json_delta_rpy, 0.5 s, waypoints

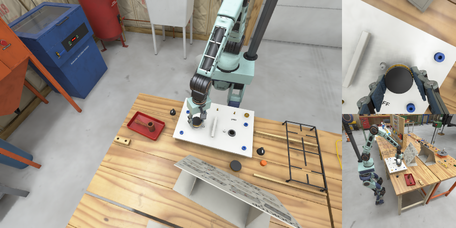R 469 -100 960, -1 0 -100, 64 -77 -1, 54. Base. Camera 940 -48 1717, -52 -22 -82, -29 95 -6

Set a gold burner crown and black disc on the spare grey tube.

{"arm": {"position": {"x": 1.0, "y": 0.3, "z": -7.9}, "rotation": {"roll": 0.0, "pitch": 0.0, "yaw": -0.1}, "grip": 0.34}, "base": {"forward": 0.0, "left": -0.1, "turn_left": 0.0}}
